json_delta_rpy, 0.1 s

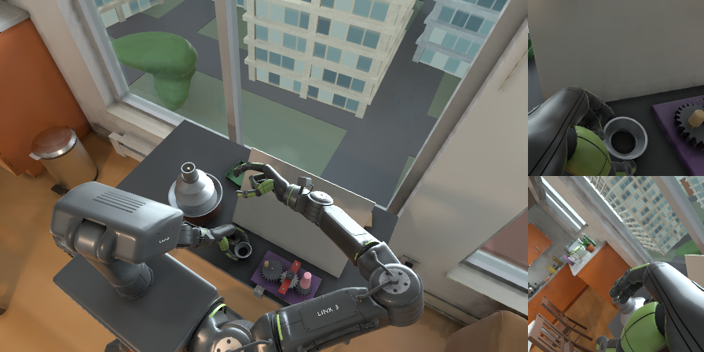R 378 21 350, -63 76 -16, 77 64 4, 50, tips 15 14 124, 24 80 125, 6 79 125, -10 40 66, -21 39 60. L 334 1 24, 4 -66 -75, -100 -5 0, 32, tips 15 -15 124, 15 -79 126, 6 -44 71, -10 -40 63, -21 -39 57. Base. Camera -33 -321 1111, 50 32 -81, 55 -84 1

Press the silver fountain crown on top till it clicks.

{"left": {"grip": 0.17, "ring": {"ring_x": 0.0, "ring_y": 0.1, "ring_z": -0.9}}}
